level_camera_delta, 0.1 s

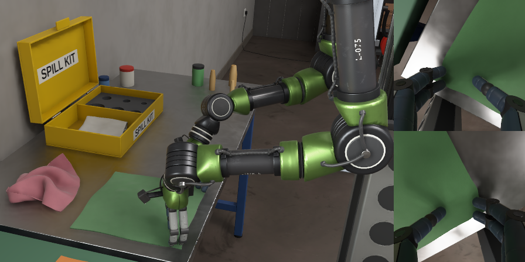R 19 696 1095, -1 100 0, 72 0 70, 40, tips 0 -29 145, 12 28 146, -12 27 146. L -26 696 904, 0 100 0, -25 0 97, 39, tips 0 28 145, 12 -28 146, -12 -28 146. Base. Camera 713, 2 43 90, 100 -4 0

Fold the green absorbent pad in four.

R498503497500500500492t500504500i500496500m500495500 L500503503500500500491t500495500i500505500m500505500 B500500500
